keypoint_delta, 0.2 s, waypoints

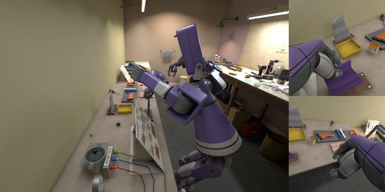R 270 350 1252, -13 98 -15, -75 1 66, 29, tips 15 25 125, 24 69 126, 7 69 125, -10 41 66. L 39 503 1059, -5 96 29, 100 4 2, 4, tips 15 -35 124, 23 -54 125, 4 -55 124, -10 -43 56. Base. Camera 698, 0 42 91, 100 -1 0

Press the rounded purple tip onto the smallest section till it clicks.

R499501502503499496496500502t500500500m500500500r500500500 L498517502497500497506500497t503475489i498511495m501511495r500501501 B500500500
